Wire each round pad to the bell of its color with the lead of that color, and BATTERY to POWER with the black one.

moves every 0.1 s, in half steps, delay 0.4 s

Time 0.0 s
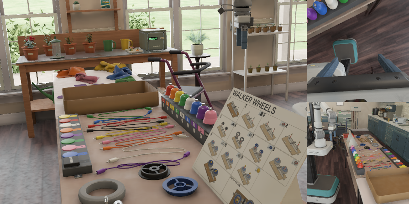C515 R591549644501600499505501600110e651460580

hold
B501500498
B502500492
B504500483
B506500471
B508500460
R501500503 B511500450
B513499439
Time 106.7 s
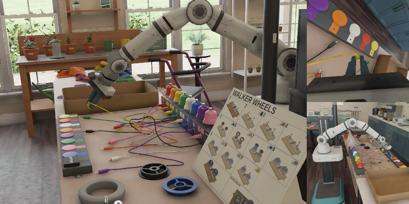C515 R425603632443581516448450569011e541512620

R451512552456534520500
R465526535475520513500
R483532519490508509500
R495530507
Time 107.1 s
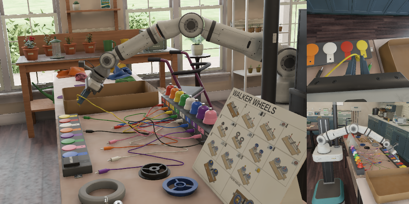C515 R411603646435576503491489599011e536525631

R500520500
hold
hold
hold
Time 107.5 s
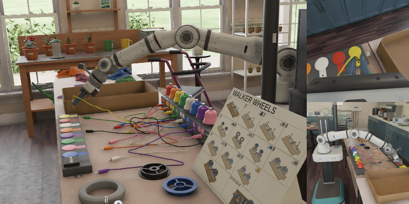C515 R407609651430571500501500600011e534534635

hold
R499510497499500497500
R499520497500500496500
R498520499
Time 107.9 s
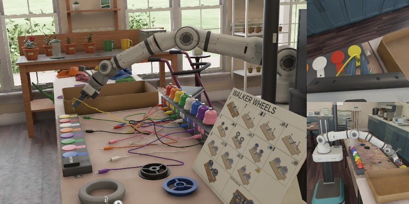C515 R407610651430571500501500600011e534535635

R500514500
R500508500
R500510500
R500512500
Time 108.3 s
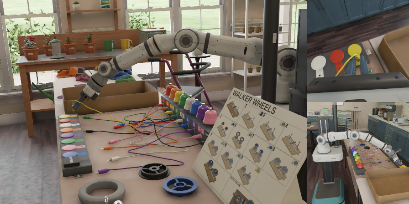C515 R406613651432573500501500600011e533538635

R500514500
R500512500
hold
hold
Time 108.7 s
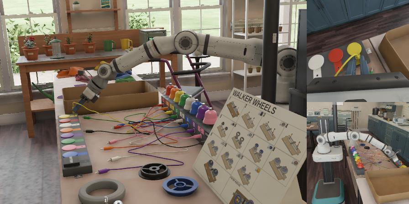C515 R406615651431573500501500600011e533539635

R500516500499500497500
R500526500
R500532500
R501534498500500496500
R501536498
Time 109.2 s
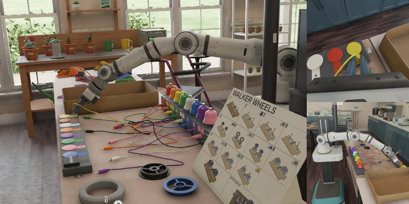C515 R406616651431572500501500600011e532540635

hold
hold
hold
R501530498
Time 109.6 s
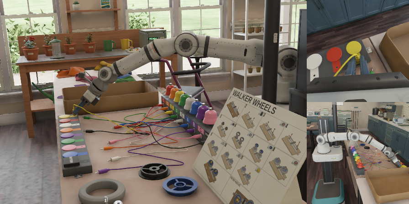C515 R406618651431573501501500600011e532542635

hold
R501532498
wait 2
R501522498500500496500
R501512498
R501504498499500497500
R501498498
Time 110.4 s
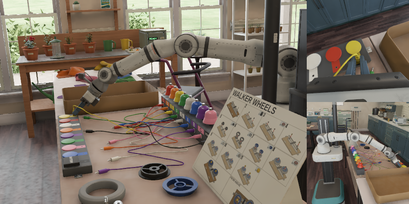C515 R406618651431572501501500600011e532542635

hold
hold
R501498498500500500510
hold
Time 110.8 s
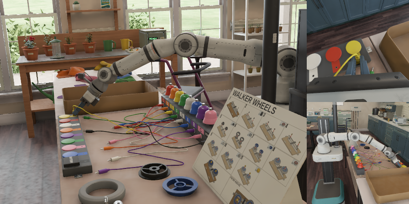C515 R406618651431573501501500600011e532541635

hold
hold
hold
hold
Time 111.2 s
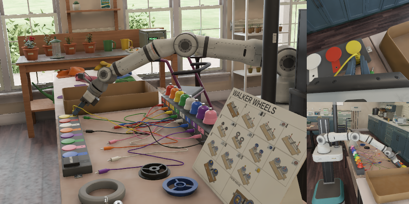C515 R406618651432573501501500600021e532541635

R509488500
R520476500502498501500
R539456495512490499500
R557446486525480493513
R567446462542462488500
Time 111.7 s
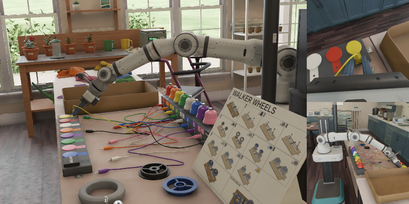C515 R407617651432573501501500600021e533540635

R570458437556446483500
R563478416565436481500
R557492405568430480500
R553500399569428482500
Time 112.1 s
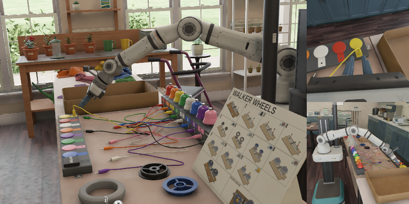C515 R418607647434575503485483597024e538520632

R550498397568426484500
R550498397567424486500
R547498398567422486500
R547498398566420490500
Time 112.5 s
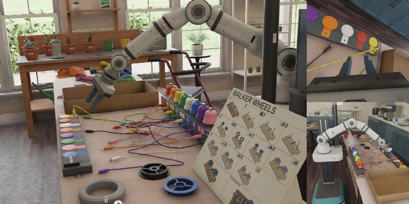C515 R430604628441580510439448560034e544506620

R546496396563418491500
R547496394562418493500
R546496396561416496500
R547498394560416498500
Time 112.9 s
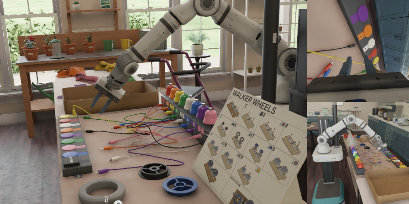C515 R441603606441579515420442488034e549500607

R546496396559416500500
R543496399554420502500
R539496408547428503500
R530496432533446504500
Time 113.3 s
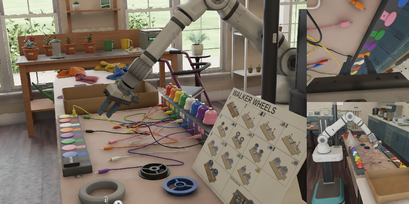C515 R451602584435575511447466422034e556495596

R519498458521466503500
R508500482509484500500
hold
hold
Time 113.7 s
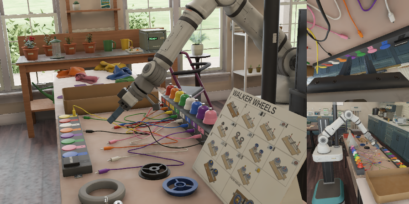C515 R460601565430571501496497400034e561492589

hold
hold
hold
R496512500500502500494
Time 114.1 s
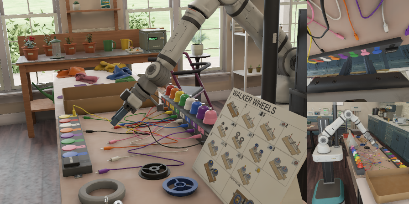C515 R461602563430571499503501400034e561492589

R488530501
R482556501500502500500
R478574501
R478582501499504502500
R480580500
R487556501500502500500
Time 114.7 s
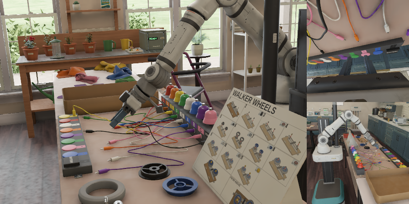C515 R459606563430571499502501400027e557496587

R491530500
R496512500
R498506499
R500504500
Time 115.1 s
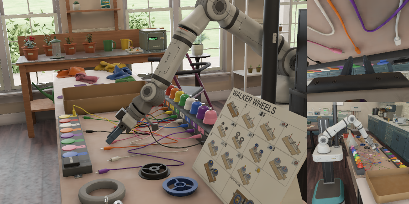C515 R455623563430571501499500400028e549508585

hold
hold
R500502500500500500473
hold
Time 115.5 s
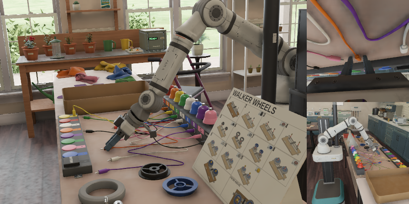C515 R454625563430571501499500400028e548510584

hold
hold
hold
hold
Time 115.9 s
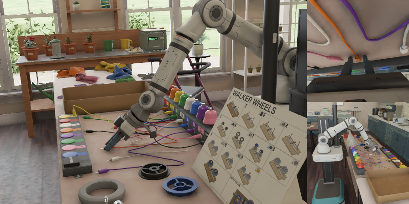C515 R454625563430571501499500400024e548510584

hold
hold
R502488501
R504470502
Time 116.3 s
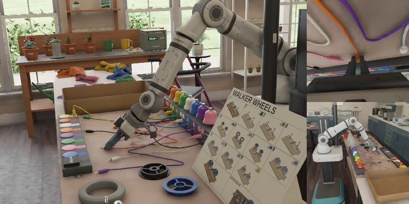C515 R454625563430571501499500400011e548510584

R505440502494508499500
R509418504484520497500
R506408511468538494500
R498412519453554492500
R482436531442568492500
R471464542437576494500
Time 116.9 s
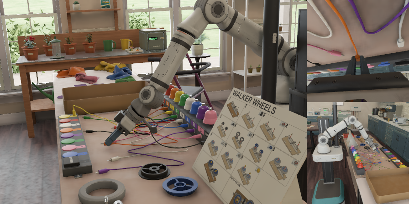C515 R455617563430571501495497400011e553502586

R460486550434578495500
R457496553433578494500
R455500552432578496500
R456502550432576496500
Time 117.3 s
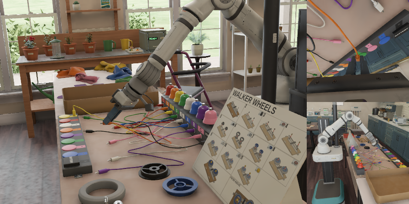C515 R453601568435576504455465418011e557495591

R456502550430576495500
R454498550429574497500
R455500548427572496500
R453498547426570498500
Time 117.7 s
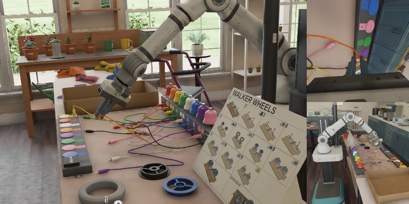C515 R443600579440580502422441480011e552499598

R452498549426570498500
R452498549428566499500
R456502546436556500500
R458508540449546501500
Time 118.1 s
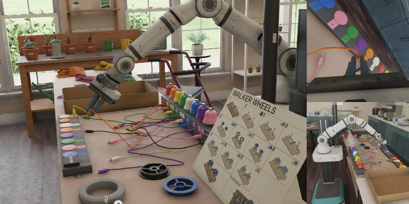C515 R433600590441580493429453552011e546504606

R469526530468530503500
R481544518484514502500
R491544509495504502500
R496532505
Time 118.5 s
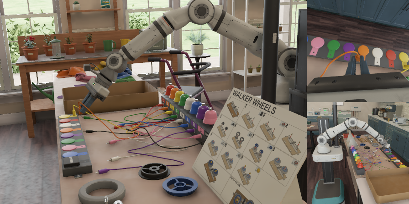C515 R423601600436575483463490592011e542511614

R500516500
hold
hold
hold
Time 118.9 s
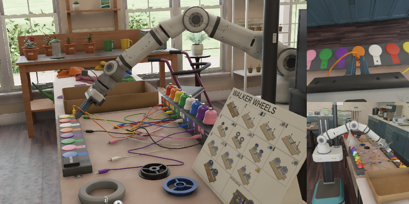C515 R420609603433572481473500596011e538517616

R502510501
R503518499
R500518500
R500512500
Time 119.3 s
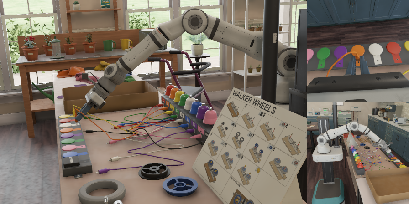C515 R420610603433572481473500596011e538518616

R500510500
R500510500
R500512500
R500514500
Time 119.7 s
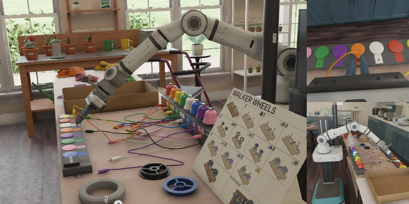C515 R420614603433572481473500596011e537519616

hold
R501508498499500497500
hold
hold
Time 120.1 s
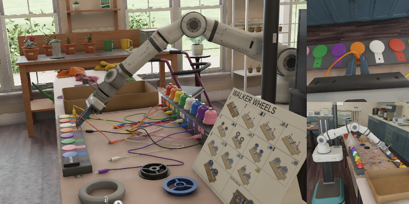C515 R420615603433572481473500596011e537521616

R501516498
R501524498501500498500
R501530498
R501534498
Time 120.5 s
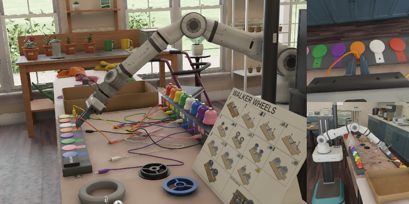C515 R420616603433572481473500596011e537521616

R501534498500500496500
hold
hold
hold
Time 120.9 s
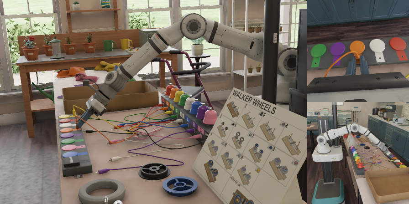C515 R420617603433571482473500596011e536523616

R503526499
R503528499
hold
hold
R503520499
